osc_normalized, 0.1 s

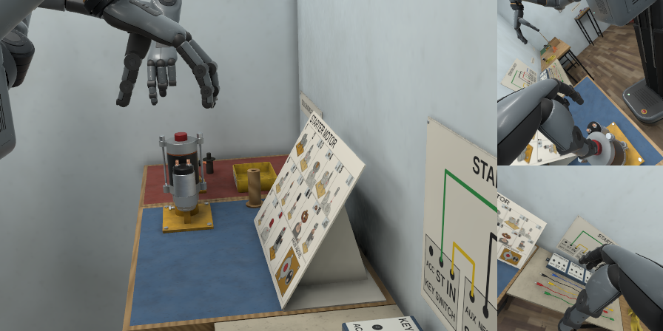R 502 -219 1285, 0 0 -100, 100 0 0, 96, tips 17 -13 122, 29 106 123, 6 107 125, -18 107 121. L 362 406 1162, 0 -1 -100, -8 100 -1, 47, tips 17 -3 123, 27 -89 125, 6 -43 75, -13 -40 67. Base. Camera 675 -1080 1461, -7 95 -31, 100 6 -5

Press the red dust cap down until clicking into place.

done
